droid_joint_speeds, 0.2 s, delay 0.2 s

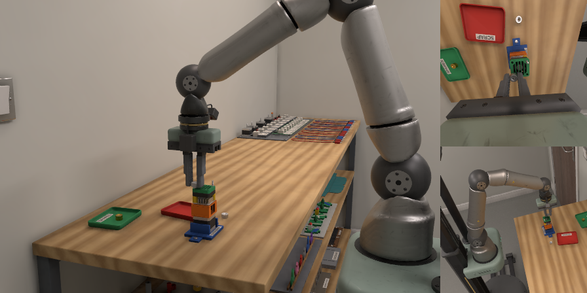R joints 4 13 15 112 -4 55 104, 474 71 128, 0 0 -100, -100 1 0, 16. Torso joints 433. Camera 60 998 414, 35 -92 -20, -93 -35 0

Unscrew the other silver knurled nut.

[0.22, 0.01, 0.25, 0.00, -0.07, 0.01, -2.01, 1.00, 0.000]
